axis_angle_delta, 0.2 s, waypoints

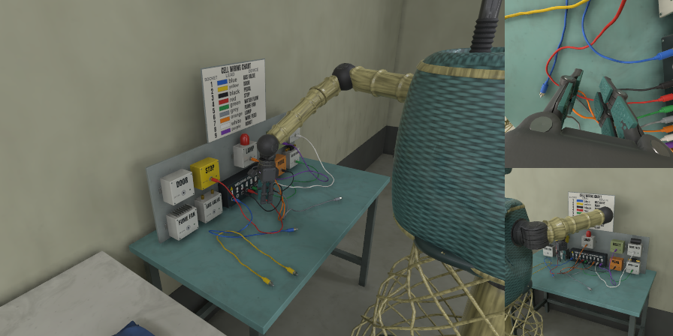R 688 8 119, 4 6 -100, 81 -59 -1, 31. Base. Camera -26 971 775, 58 -71 -40, -79 -61 -3

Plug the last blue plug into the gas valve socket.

position: -1.1 0.0 0.0; rotation: 0.00 0.00 1.00 17.0
base: 0.0 0.0 0.0
